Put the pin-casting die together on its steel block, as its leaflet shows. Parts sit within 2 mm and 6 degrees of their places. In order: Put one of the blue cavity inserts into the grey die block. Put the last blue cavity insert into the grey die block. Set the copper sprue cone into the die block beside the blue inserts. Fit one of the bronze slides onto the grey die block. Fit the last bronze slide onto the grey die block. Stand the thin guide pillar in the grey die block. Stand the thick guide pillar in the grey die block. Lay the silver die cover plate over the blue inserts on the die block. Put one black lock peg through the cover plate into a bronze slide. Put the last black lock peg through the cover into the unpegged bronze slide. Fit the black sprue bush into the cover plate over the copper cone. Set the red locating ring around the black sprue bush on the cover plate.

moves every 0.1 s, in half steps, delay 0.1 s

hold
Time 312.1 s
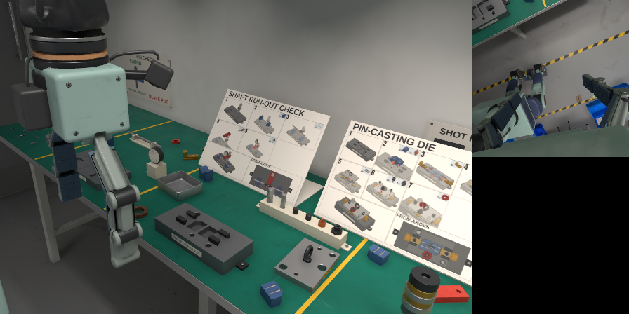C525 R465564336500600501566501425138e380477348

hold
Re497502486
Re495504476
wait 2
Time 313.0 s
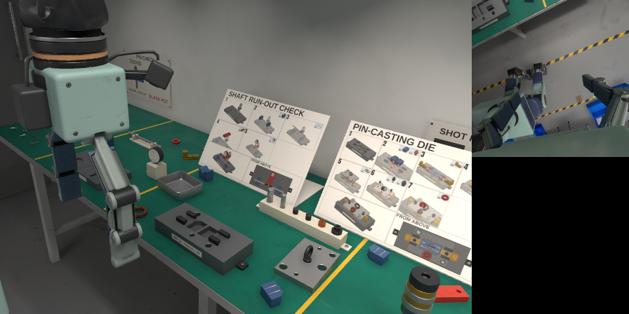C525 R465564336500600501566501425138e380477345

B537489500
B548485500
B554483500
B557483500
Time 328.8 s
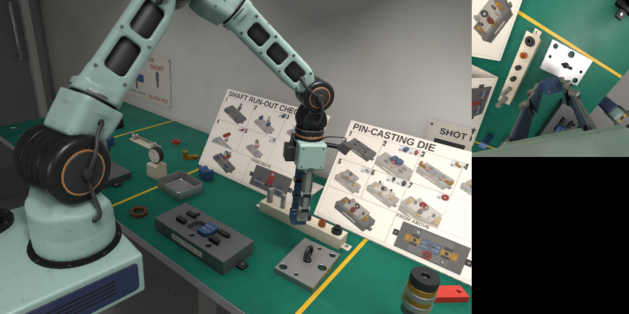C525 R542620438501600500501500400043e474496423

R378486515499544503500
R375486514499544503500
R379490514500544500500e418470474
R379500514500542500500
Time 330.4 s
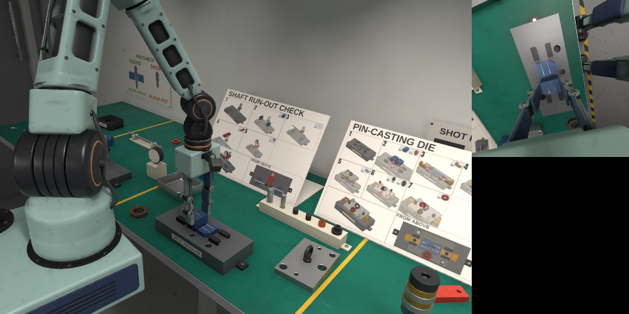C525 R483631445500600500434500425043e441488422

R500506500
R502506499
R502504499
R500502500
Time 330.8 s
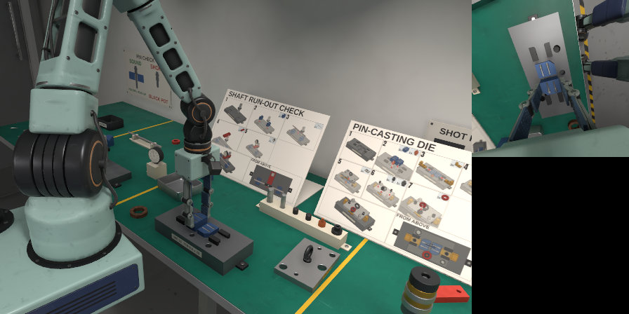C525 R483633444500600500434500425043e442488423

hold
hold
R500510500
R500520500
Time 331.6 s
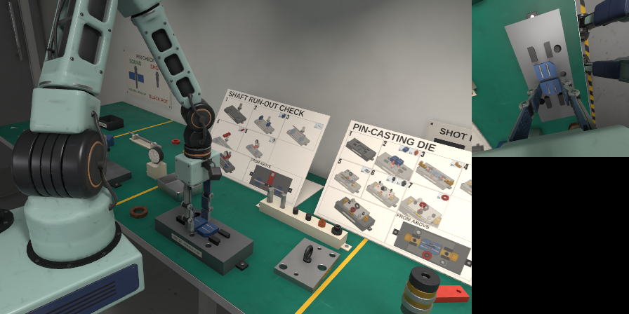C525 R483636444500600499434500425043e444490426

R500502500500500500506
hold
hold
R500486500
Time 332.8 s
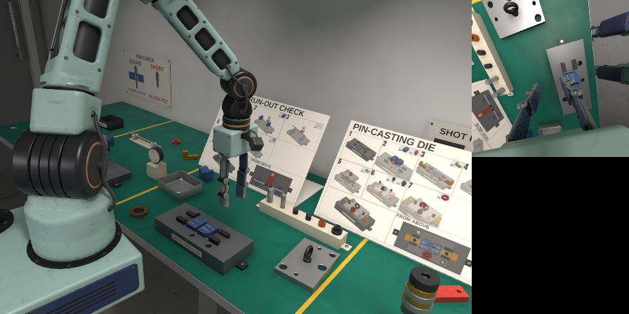C525 R508618448499600500434499425049e447488421

R613504515
R615506514
R614506512
R615506514
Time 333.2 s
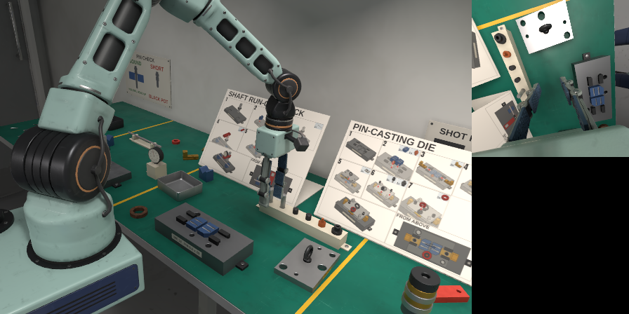C525 R533619451499600499434499425049e462498431

R613510515
R610516514
R605524512
R580530511
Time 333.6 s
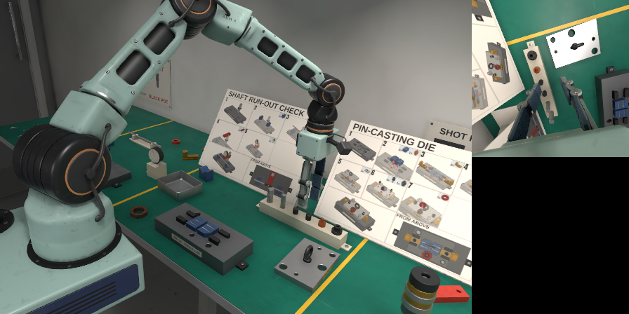C525 R557622454499600499434499425050e479511436

R548536507
R521530505
hold
hold
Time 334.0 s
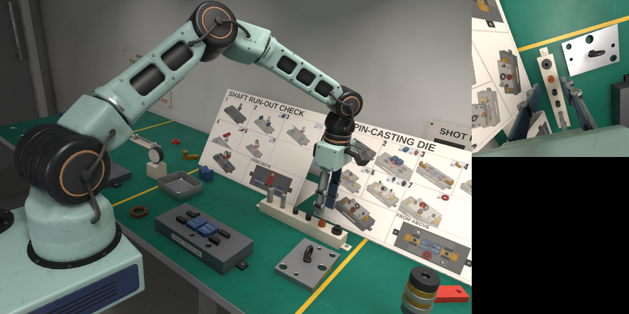C525 R566629455499600500434499425050e490521436

hold
R500500500
R501508497500500500478
R499520494
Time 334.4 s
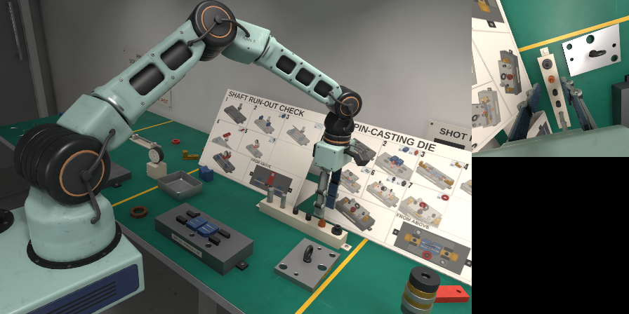C525 R566629455500600500434500425049e489521436

R499532494501502502500
R499538498
R500534500500500500500
R498526501
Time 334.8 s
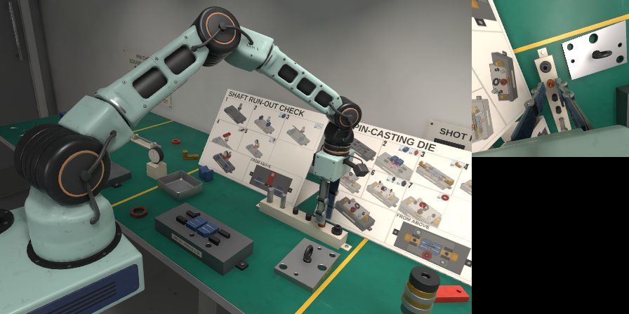C525 R566636454499600500433499425028e491524437

R500516500
R500508500
hold
hold
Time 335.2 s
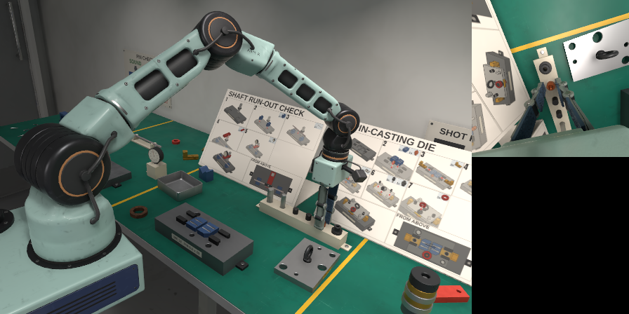C525 R566639454499600500434499425028e492526437

hold
R500500500500500500482
hold
hold
hold
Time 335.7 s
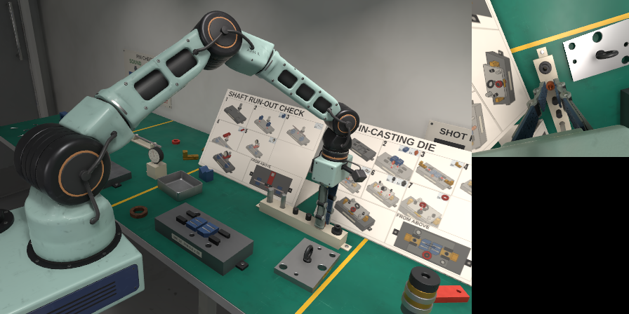C525 R566639454499600500434500425019e492526437

hold
hold
R500490500
R500470500e490488503
R485450496500492500500
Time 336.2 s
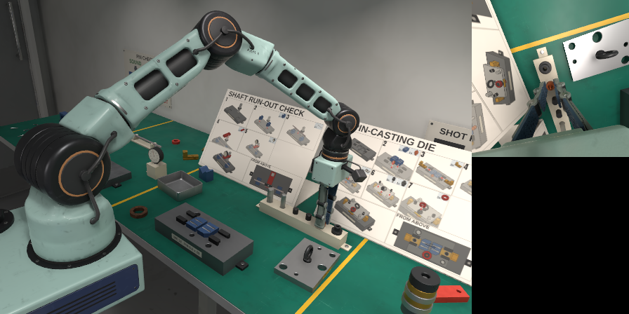C525 R566638454499600500434500425019e492525437

R457438490500478500500
R426444481500462500500
R397468478498446501500
R383488476498438501500
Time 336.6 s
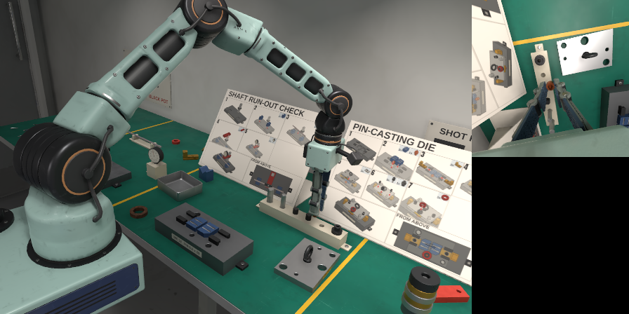C525 R557626452500600501447501415019e483513435

R377494474499436503500
R378494472499436503500
R378494472496434502500
R377494474496434502500
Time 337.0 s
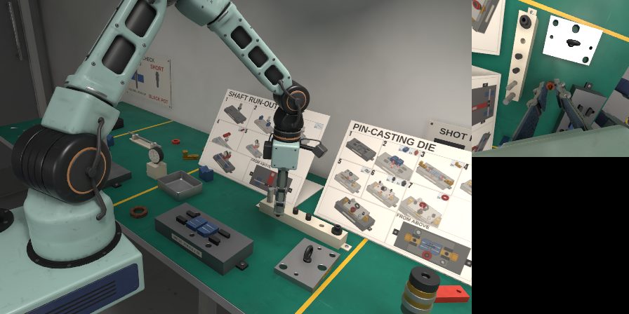C525 R531624446500600501491501400019e469496426

R376494473499436503500
R376494473499436503500
R377492474499436503500
R383502476498438501500
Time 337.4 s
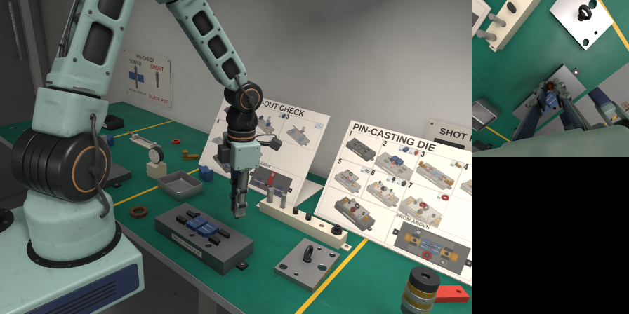C525 R505623440500600500539500408019e456485413

R392520476498444501500
R419536482499458503500
R460546491499480503500
R489540496499494503500
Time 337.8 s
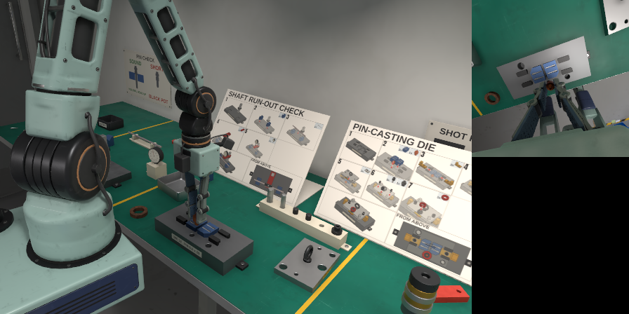C525 R482627435501600500573499432019e450481405

R499520498
hold
hold
hold
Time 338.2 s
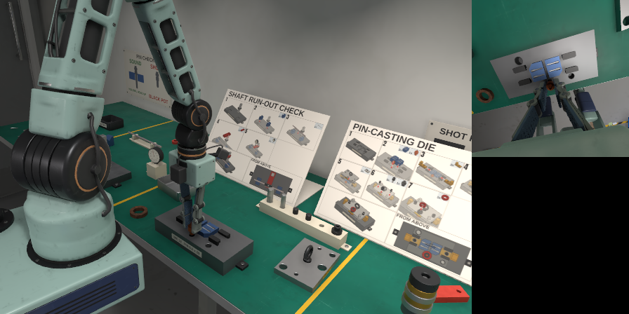C525 R481632435500600499575500434019e452483410

R501500502
hold
R500500504
hold
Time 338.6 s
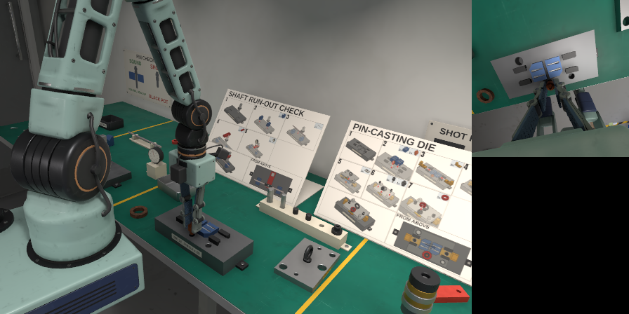C525 R481632435500600499575500433019e452483410

hold
hold
R500504500
R500506500
R500508500e500504509
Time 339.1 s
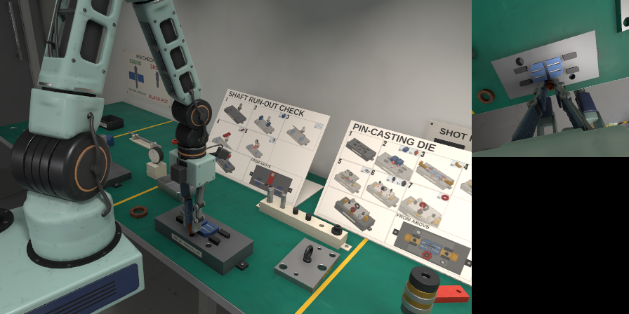C525 R481632435500600499575500433019e453483411

R500508500e500506509
R500508500e502504508
R500506500
hold
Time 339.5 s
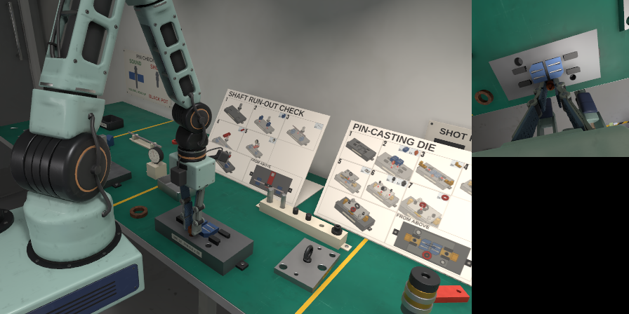C525 R481634435499600499575500433019e453484412

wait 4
R500500500
hold
hold
R500510500
R499518498
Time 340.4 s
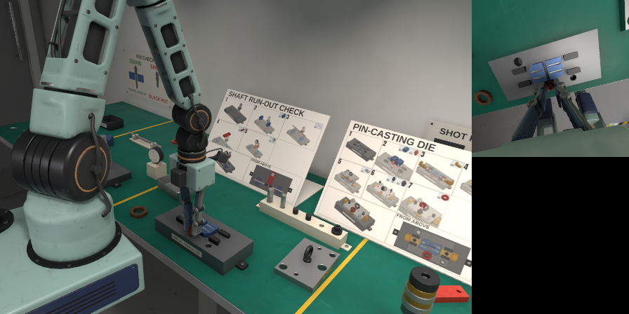C525 R481635435500600499575500433019e453484413

R500514500
hold
hold
R500504500500500500510
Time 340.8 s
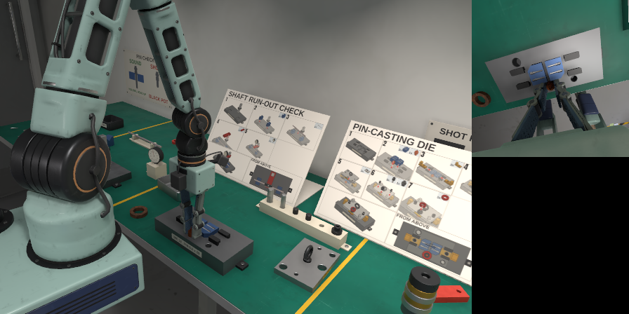C525 R481637435500600499575500433019e455485415

R500504500500500500506
hold
hold
R498488501
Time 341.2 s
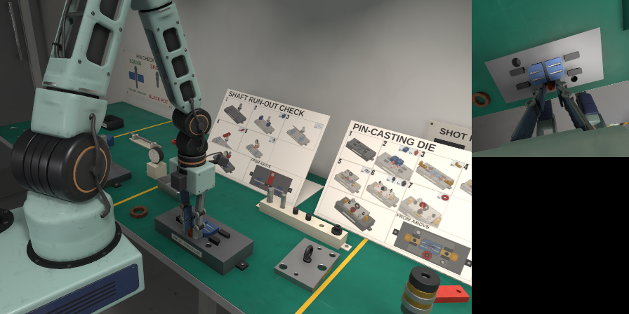C525 R481637435500600500575500433025e455485415

R498466501
R499450498
R501448497
R502462499
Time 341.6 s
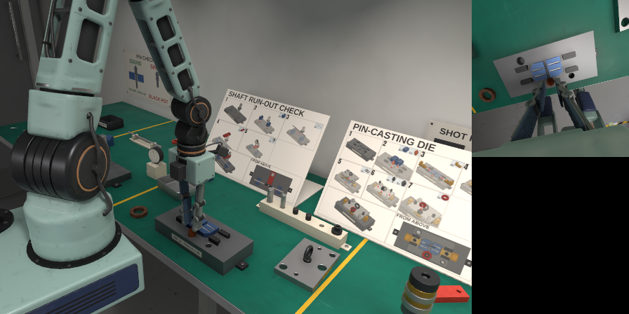C525 R480629435500600500575500433025e451482409

R500484500
R500498500
hold
hold
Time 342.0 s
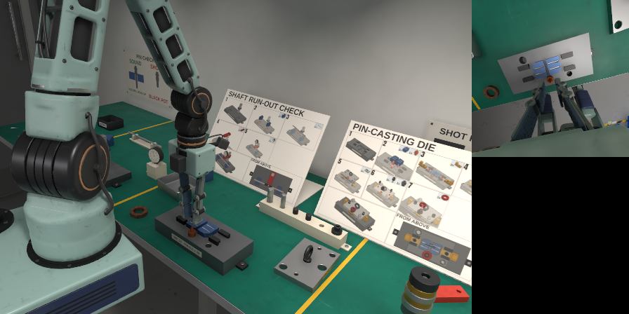C525 R481626435500600500575500433025e448480404

B500501500
B500503500
B500507500
B500511500
B500514500
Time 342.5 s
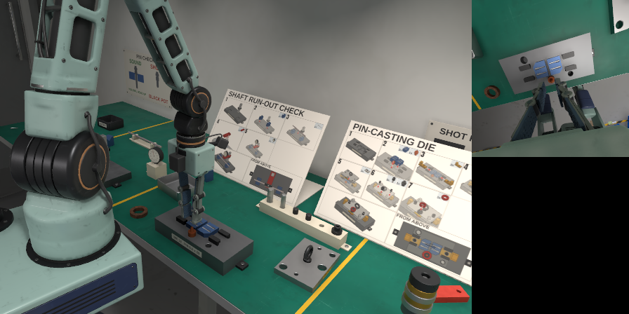C525 R480626436500600500575500433025e447480405

B500517500
B500520500
B500523501
B501526501
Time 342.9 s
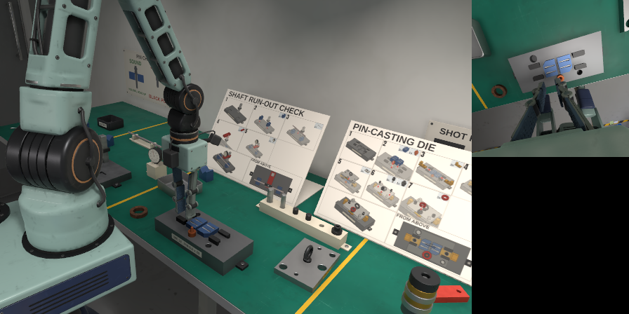C525 R475626441500600500575500433025e442480410

B501529500
B500531500
B500534500
B500535500
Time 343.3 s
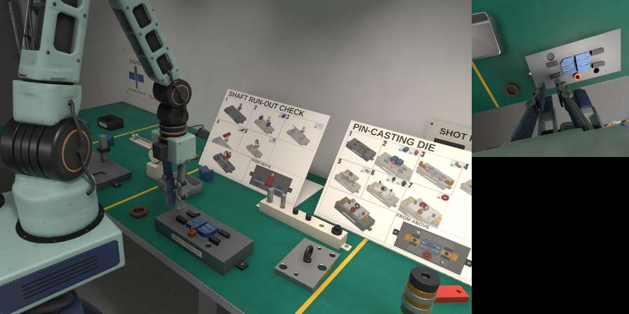C525 R467626451500600500575500433025e434480420

B500536501
B500537501
B501538500
B501539500
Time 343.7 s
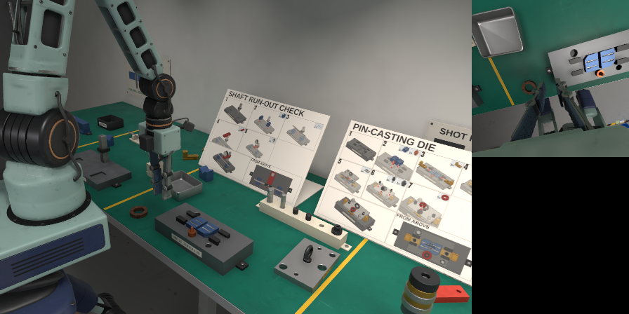C525 R456626463500600499575500434025e424480432

B500539501
B500538501
B500538500
B501537500
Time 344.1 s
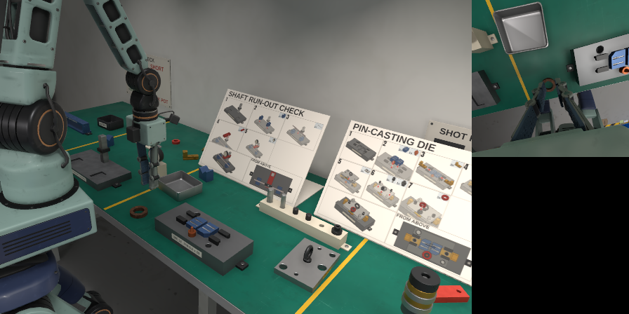C525 R445626476500600499575500434025e413480445

B501536500
B500534500
B500533500
B500530501
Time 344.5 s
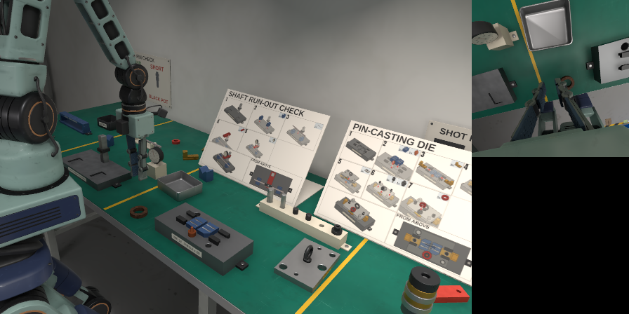C525 R435626488500600499575500434025e402480457

B500528501
B500526500
B501523500
B501519500
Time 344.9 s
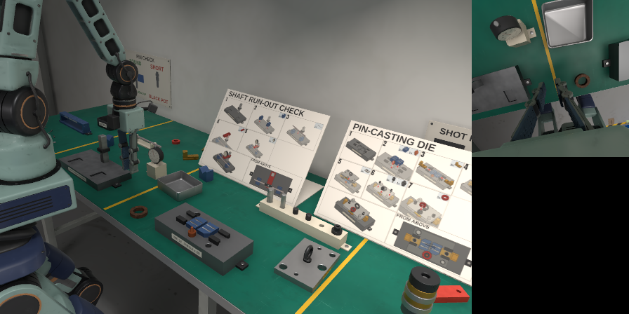C525 R426626497500600499575500434025e394480466

B500516500
B500513500
B500509500
B500506500
